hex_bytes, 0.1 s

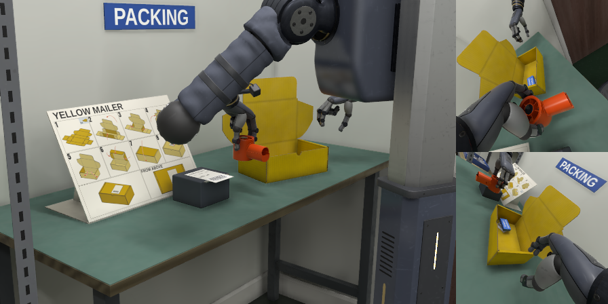R 355 341 1822, -27 96 0, -96 -27 -2, 51, tips 16 14 125, 24 80 126, 6 80 126, -10 40 66, -21 39 59. L 47 342 1529, 0 100 0, -55 0 -83, 53, tips 15 -12 125, 24 -80 126, 7 -80 125, -10 -42 56, -22 -42 51. Base. Camera 486, 0 23 97, 100 0 0

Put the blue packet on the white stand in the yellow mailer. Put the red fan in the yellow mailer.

8008008008008008007748008008008008008008008008008008008008008008008027537F88007FF75598E800800800800800800800800800800800800800800800800800800
